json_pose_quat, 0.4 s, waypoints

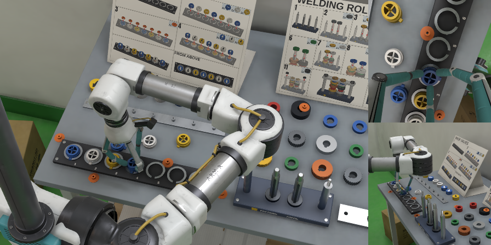R 367 3 34, 1 -8 -100, -100 7 -2, 29, tips 0 -20 199, 20 10 199, -17 11 199. Base. Camera -313 -524 1468, 49 26 -83, 41 -91 -4
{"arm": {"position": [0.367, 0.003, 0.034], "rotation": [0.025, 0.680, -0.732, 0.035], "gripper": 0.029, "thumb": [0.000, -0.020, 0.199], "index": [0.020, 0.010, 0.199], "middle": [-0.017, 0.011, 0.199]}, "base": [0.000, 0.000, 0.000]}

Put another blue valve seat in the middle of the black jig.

{"arm": {"position": [0.368, 0.000, 0.031], "rotation": [0.001, 0.704, -0.710, 0.004], "gripper": 0.015, "thumb": [0.000, -0.015, 0.198], "index": [0.010, 0.009, 0.197], "middle": [-0.011, 0.005, 0.197]}}
